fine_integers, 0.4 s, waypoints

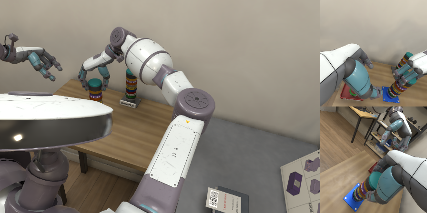R 650 361 183, -2 0 -100, -56 83 1, 49, tips 21 22 153, 30 91 155, 6 91 154. L 567 508 231, 36 -61 -71, -84 -54 4, 44, tips 22 -14 153, 21 -102 155, 8 -54 92. Camera 16 -301 792, 71 36 -61, 53 -84 12
65007,36057,18339,9056,-29832,-96,4884,2129,2172,15303,2977,9091,15465,551,9100,15433,56728,50811,23089,22776,-12166,9093,4352,2187,-1423,15320,2119,-10220,15492,841,-5409,9245

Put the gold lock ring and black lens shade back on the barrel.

64998,36065,17564,9055,-29839,-88,3426,2346,4577,14815,2915,7421,15127,559,8256,15203,56697,50795,23085,22775,-12168,9096,4375,2145,-1431,15323,2119,-10200,15492,843,-5446,9208
